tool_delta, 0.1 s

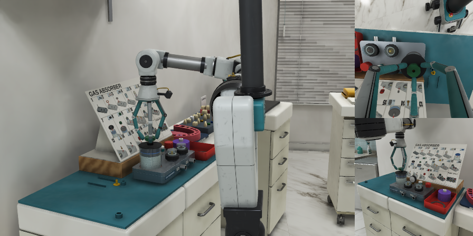R -107 496 1688, 1 100 0, -81 0 -59, 45, tips 0 -29 199, 25 14 199, -25 15 199. Base. Camera 665, 0 24 97, 100 1 0

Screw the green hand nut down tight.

R499500500500500434501t500500500i500500500m500500500 B500500500
